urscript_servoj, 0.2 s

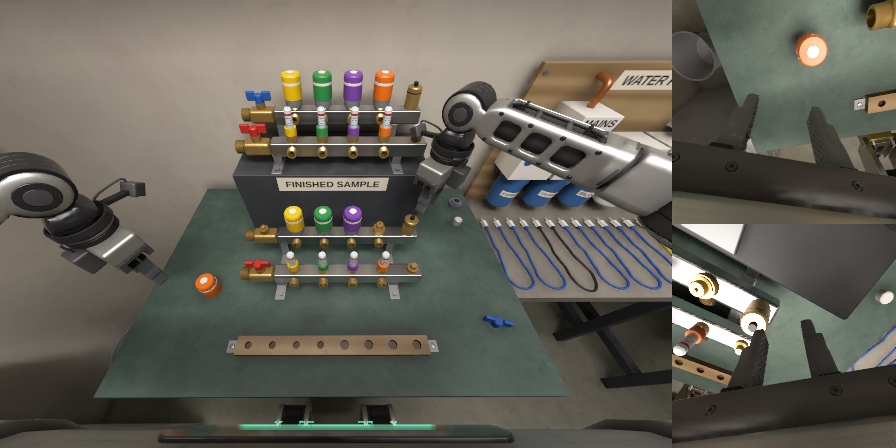R joints 73 42 -73 92 78 -96 6, 482 -208 971, 0 0 -100, 67 -75 0, 35. L joints 94 86 -106 126 83 -80 15, 318 352 953, 0 0 -100, -42 -91 0, 51. Torso joints 463. Base. Head 0 50. Camera 117 0 1331, 64 0 -77, 0 -100 0
servoj([1.2805, 0.7355, -1.2814, 1.6120, 1.3645, -1.6700, 0.1075]) # right
rq_move(174) # right
servoj([1.6462, 1.5092, -1.8578, 2.1926, 1.4516, -1.3956, 0.2575]) # left
rq_move(137) # left
set_torso([0.463])
set_base([0.000, 0.000, 0.0000])
set_head([-0.0002, 0.8740])

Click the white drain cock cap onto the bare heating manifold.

servoj([1.2458, 0.7912, -1.2720, 1.4832, 1.3369, -1.6197, 0.0288]) # right
rq_move(167) # right
set_head([-0.0006, 0.8715])
